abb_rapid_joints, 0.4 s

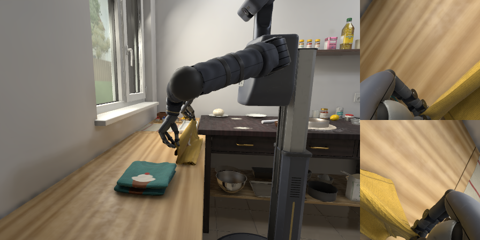R joints 59 60 -74 129 56 -104 65, 368 -276 994, -48 -26 -84, 88 -17 -45, 0, tips 15 35 125, 21 51 126, 5 51 127, -12 47 122, -28 49 109. L joints 71 36 -93 114 59 -82 68, 414 100 943, -43 14 -89, -88 17 45, 0, tips 16 -37 125, 21 -51 126, 6 -51 125, -13 -47 122, -28 -49 109. Torso joints 800. Base. Camera 275 966 1206, 13 -98 -17, -99 -14 0
T_ROB_R: MoveAbsJ [58.7,59.5,-73.5,129.0,55.9,-104.3,64.8], vmax, fine, tool0;
T_ROB_R: g_MoveTo 0.5;
T_ROB_R: Set_thumb [14.7,35.2,125.4];
T_ROB_R: Set_index [21.0,50.6,125.7];
T_ROB_R: Set_middle [5.0,50.7,127.3];
T_ROB_R: Set_ring [-12.3,47.5,122.0];
T_ROB_R: Set_little [-27.6,48.7,109.3];
T_ROB_L: MoveAbsJ [70.9,36.1,-93.2,113.6,59.2,-82.0,67.7], vmax, fine, tool0;
T_ROB_L: g_MoveTo 0.0;
T_ROB_L: Set_thumb [15.6,-37.0,125.0];
T_ROB_L: Set_index [21.4,-51.1,125.9];
T_ROB_L: Set_middle [6.3,-50.9,125.4];
T_ROB_L: Set_ring [-12.6,-47.1,121.6];
T_ROB_L: Set_little [-27.9,-49.1,109.2];
Set_torso [800.1];
Set_base [0.0,0.0,0.0];

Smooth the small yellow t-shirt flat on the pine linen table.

T_ROB_R: MoveAbsJ [62.4,59.3,-73.9,131.7,62.2,-110.0,68.6], vmax, fine, tool0;
T_ROB_R: g_MoveTo 0.0;
T_ROB_R: Set_thumb [19.8,76.2,104.3];
T_ROB_R: Set_index [18.7,28.1,115.2];
T_ROB_R: Set_middle [5.0,35.6,119.0];
T_ROB_R: Set_ring [-12.2,46.8,121.7];
T_ROB_R: Set_little [-27.5,48.7,109.4];
T_ROB_L: MoveAbsJ [71.2,37.2,-91.8,114.4,63.6,-81.5,64.6], vmax, fine, tool0;
T_ROB_L: Set_thumb [20.3,-76.2,104.3];
T_ROB_L: Set_index [18.5,-28.4,115.0];
T_ROB_L: Set_middle [5.2,-40.1,119.4];
T_ROB_L: Set_ring [-12.6,-46.9,121.5];
T_ROB_L: Set_little [-27.7,-49.8,109.2];
